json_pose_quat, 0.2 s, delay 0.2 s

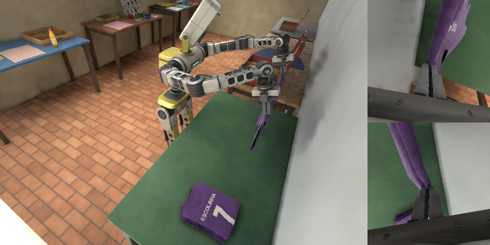R 619 -212 1204, 39 0 -92, 92 0 39, 4. L 616 227 1204, 38 0 -92, -92 0 -38, 3. Base. Camera 623 -1040 1752, -35 65 -67, 85 52 5
{"right": {"position": [0.619, -0.212, 1.204], "rotation": [0.139, 0.694, 0.692, 0.140], "gripper": 0.004}, "left": {"position": [0.616, 0.227, 1.204], "rotation": [0.140, -0.694, 0.693, -0.137], "gripper": 0.003}, "base": [0.000, 0.000, 0.000]}

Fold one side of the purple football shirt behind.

{"right": {"position": [0.653, -0.210, 1.204], "rotation": [0.162, 0.686, 0.690, 0.165], "gripper": 0.006}, "left": {"position": [0.651, 0.230, 1.202], "rotation": [0.164, -0.688, 0.688, -0.162], "gripper": 0.000}}
